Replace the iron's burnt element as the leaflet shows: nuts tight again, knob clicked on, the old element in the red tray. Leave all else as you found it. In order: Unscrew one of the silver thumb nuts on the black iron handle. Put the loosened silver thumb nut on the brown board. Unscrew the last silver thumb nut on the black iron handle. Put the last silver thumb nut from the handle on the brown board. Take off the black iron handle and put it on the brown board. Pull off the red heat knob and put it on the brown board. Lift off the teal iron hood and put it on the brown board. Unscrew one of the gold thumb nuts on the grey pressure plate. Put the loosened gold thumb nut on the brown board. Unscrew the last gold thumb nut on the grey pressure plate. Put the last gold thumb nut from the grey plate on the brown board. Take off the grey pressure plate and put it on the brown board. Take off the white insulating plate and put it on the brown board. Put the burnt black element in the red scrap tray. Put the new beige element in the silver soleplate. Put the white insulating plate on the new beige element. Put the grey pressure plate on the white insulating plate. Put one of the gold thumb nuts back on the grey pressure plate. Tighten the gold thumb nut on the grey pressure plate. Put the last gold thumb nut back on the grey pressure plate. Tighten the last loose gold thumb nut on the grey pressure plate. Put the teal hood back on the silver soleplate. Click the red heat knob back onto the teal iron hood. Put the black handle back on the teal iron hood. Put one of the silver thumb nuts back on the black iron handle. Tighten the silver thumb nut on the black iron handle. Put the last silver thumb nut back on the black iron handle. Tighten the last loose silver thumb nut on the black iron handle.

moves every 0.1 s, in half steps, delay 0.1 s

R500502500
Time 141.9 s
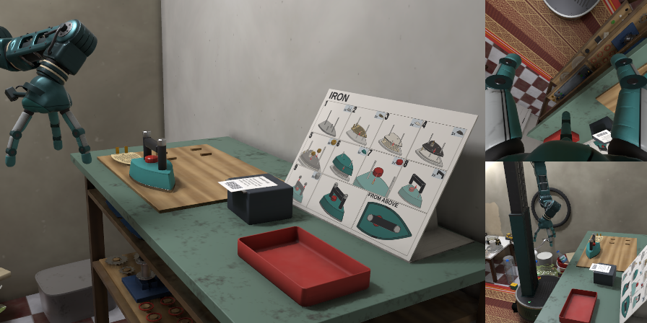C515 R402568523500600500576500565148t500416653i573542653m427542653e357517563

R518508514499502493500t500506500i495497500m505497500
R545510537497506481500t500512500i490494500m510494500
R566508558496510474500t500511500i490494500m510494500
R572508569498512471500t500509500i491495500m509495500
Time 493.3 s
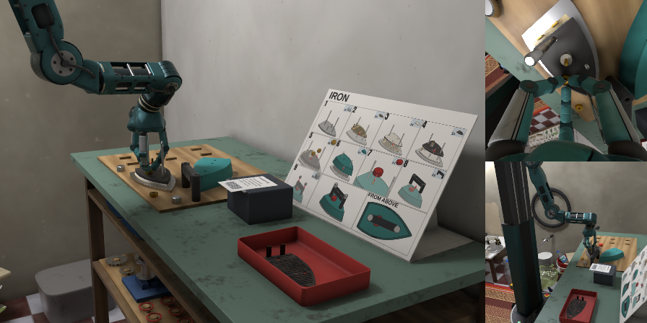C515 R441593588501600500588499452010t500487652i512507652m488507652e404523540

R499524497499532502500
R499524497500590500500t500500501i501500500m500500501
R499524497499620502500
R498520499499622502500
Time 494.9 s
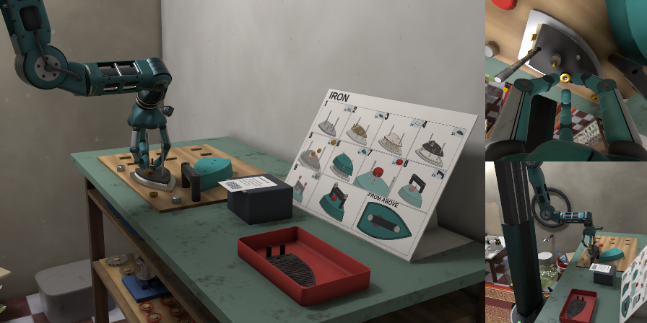C515 R441590588500600500550500413024t500479653i518510653m483510653e396525534

hold
hold
hold
R500476500500502500500t500498501i502501500m498501500
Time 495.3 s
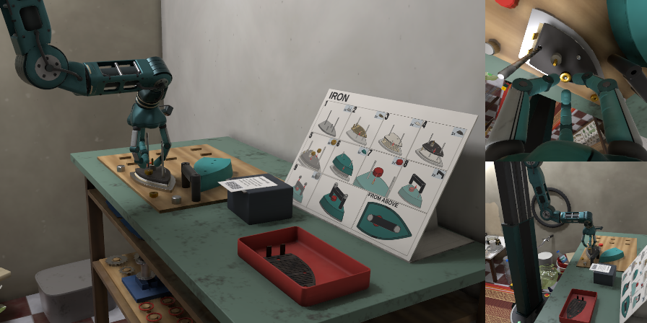C515 R441590588500600500550500414025t500479652i518511653m482510653e397525534

R500442500500504500500
R501418494500506500500t500498500
R503414484500506500500
R512432459499506502500
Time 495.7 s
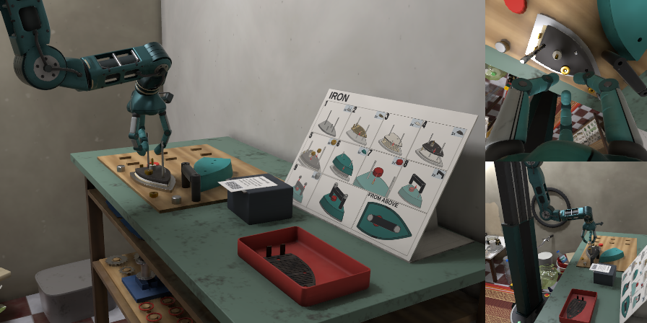C515 R441579588501600500548500412029t500477653i520511653m480511653e396525534

R519460434499506502500
R524502417499506502500
R524536412500506500500
R522564422498506499500
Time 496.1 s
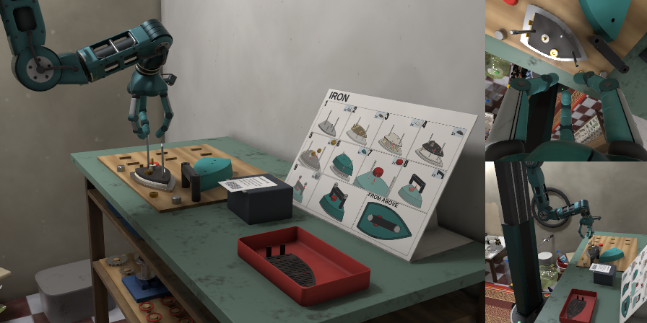C515 R445570574500600501544501410030t500477652i520512653m480511653e394526529

R517580437498506499500
R512588457498506499500
R505588474498506499500
R503580488498506499500
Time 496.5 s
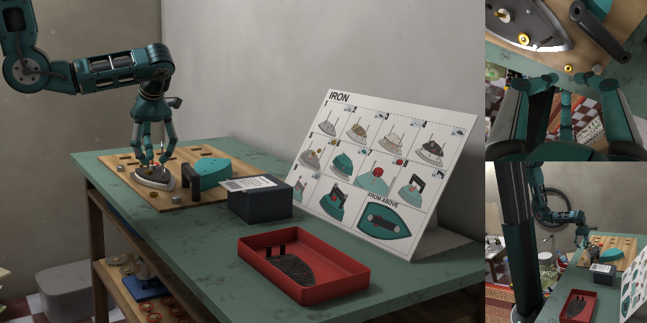C515 R448583562500600501540501409030t500477652i520512653m480512653e392526528

R500566496
R501540498500502500500
R500518500
hold
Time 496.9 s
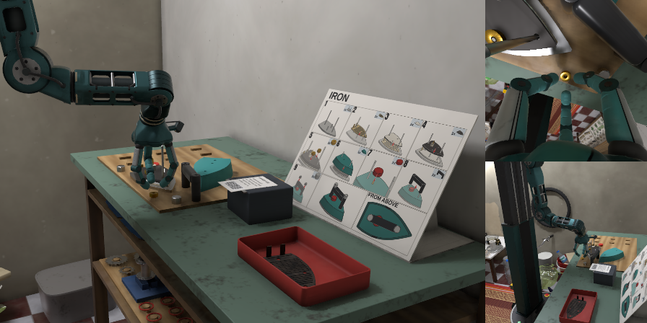C515 R448595561500600500538500407030t500477652i520512653m480512653e392526527

hold
hold
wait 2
R500522500500502500500
R500536500500504500500
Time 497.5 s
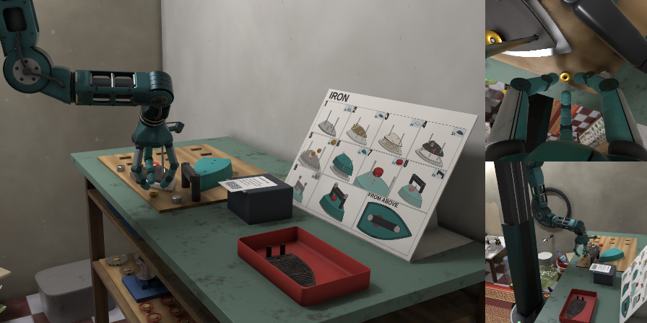C515 R448595561500600500538500407030t500477652i520512653m480512653e393526528

R499540502500504500500
R499532502501504498500
hold
R498510499
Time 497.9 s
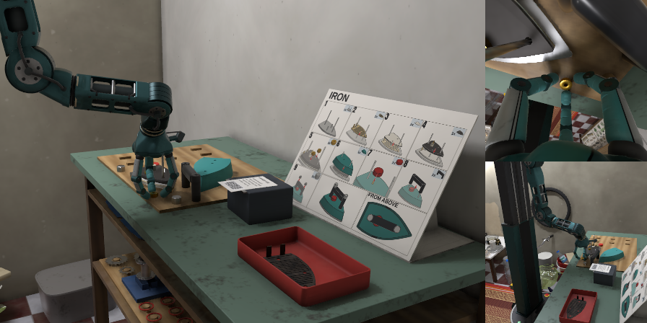C515 R448602561500600500535500406029t500477652i520512653m480511653e393526528

hold
hold
Rt500505500i495497500m504497500
hold
Rt500505500i495497500m505497500
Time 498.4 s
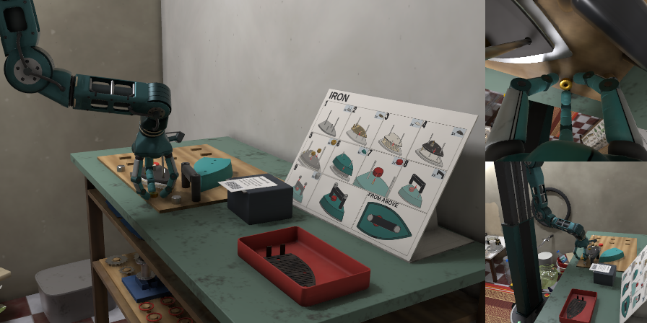C515 R448602561501600500535500406028t500478652i519511653m481511653e393526528

Rt500505500i495497500m505497500
Rt500503500i495497500m501500500
R500510500t500503498i495497497m505497497
Rt500509495i487493493m513493493
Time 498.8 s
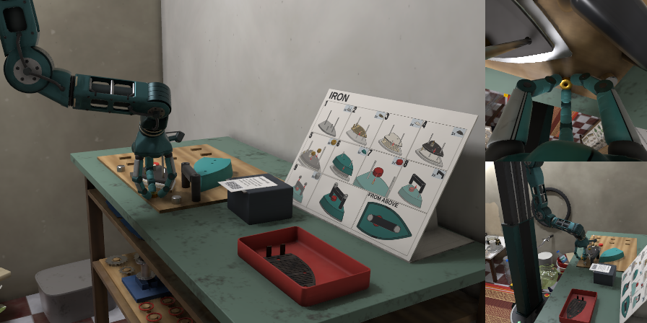C515 R448601561501600500535500406019t500482653i515509654m484509653e393526528

Rt500515492i481489488m520488488
Rt500516492i480489488m520488488
hold
Ri481489488
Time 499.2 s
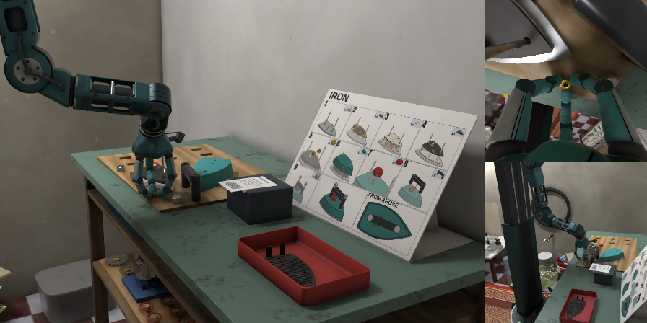C515 R448602561501600500535500406016t500484652i514508652m485508652e393526528

hold
R498504499
R498500499
R500490500
R500482500
R500484500
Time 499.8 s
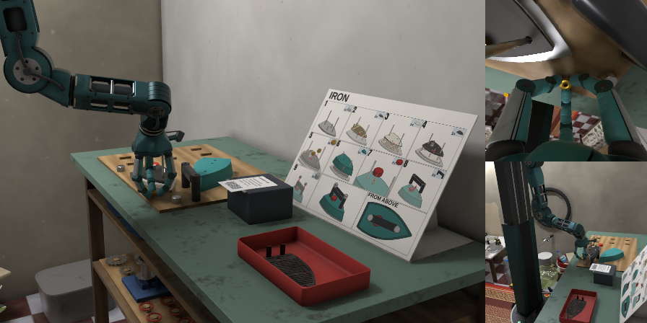C515 R448600561501600500535500406016t500484652i513508652m485508652e392526527

R500494500
hold
hold
hold
R500468500499498502500
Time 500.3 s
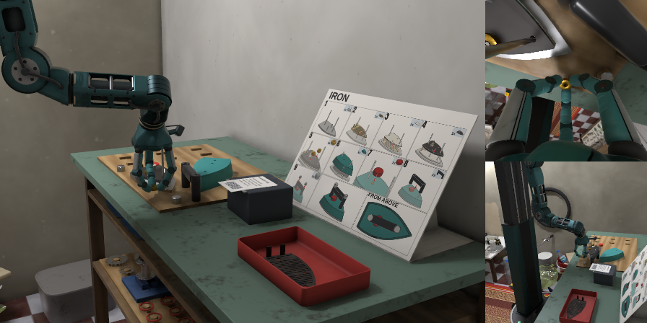C515 R448597561500600500535500406016t500484652i513508652m485508652e392526527

R499430502500494500500
R500404509500492500500
R501400522500492500500
R505406548500490500500
